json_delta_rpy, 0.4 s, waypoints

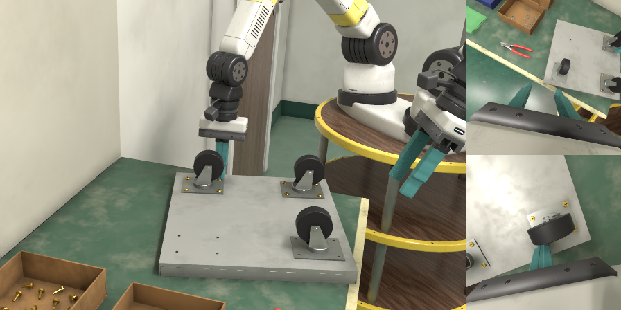R 610 -48 49, 4 5 -100, 78 -62 0, 0. L 516 435 229, 36 -20 -91, -48 -88 0, 56. Camera 1245 1061 655, -47 -79 -40, -87 49 6

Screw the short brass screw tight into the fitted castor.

{"right": {"position": {"x": -3.4, "y": 6.0, "z": -13.6}, "rotation": {"roll": -0.1, "pitch": 0.2, "yaw": -39.0}}, "left": {"position": {"x": -0.1, "y": 0.0, "z": 0.1}, "rotation": {"roll": 0.1, "pitch": 0.0, "yaw": 0.0}}}
